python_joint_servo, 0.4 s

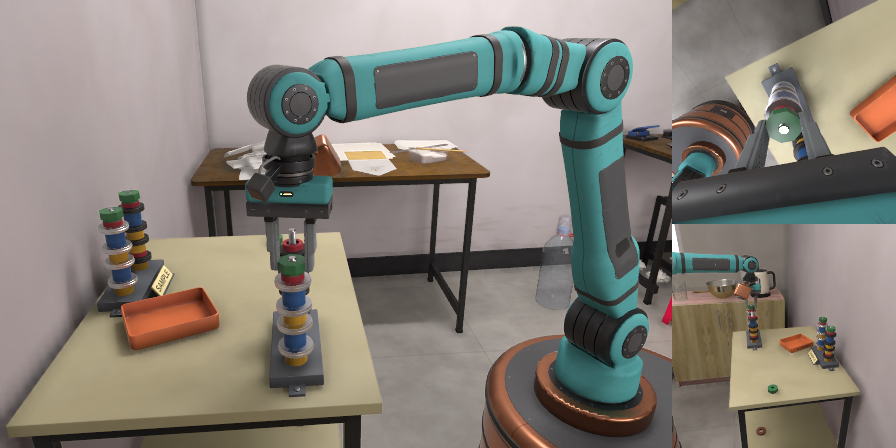R joints -27 15 80 0 84 123, 734 346 186, 0 0 -100, 99 -10 0, 38. Camera 668 1002 489, 1 -94 -35, -100 0 -1
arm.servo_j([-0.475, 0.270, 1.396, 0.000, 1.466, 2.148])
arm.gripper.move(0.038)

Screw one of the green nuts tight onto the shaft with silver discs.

arm.servo_j([-0.477, 0.271, 1.395, -0.004, 1.467, 2.431])
arm.gripper.move(0.029)
